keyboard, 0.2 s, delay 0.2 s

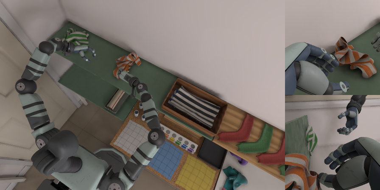R -80 914 576, -23 63 74, -83 -53 19, 17, tips 13 24 104, 18 54 105, 3 55 105, -10 55 102. L -267 837 633, 51 81 -31, -70 17 -70, 30, tips 12 -18 104, 18 -61 105, 3 -61 105, -11 -61 102. Base. Camera 1431, 5 91 42, 100 -6 0

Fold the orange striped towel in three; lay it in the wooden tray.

R> a3 f6 w7 L> x1
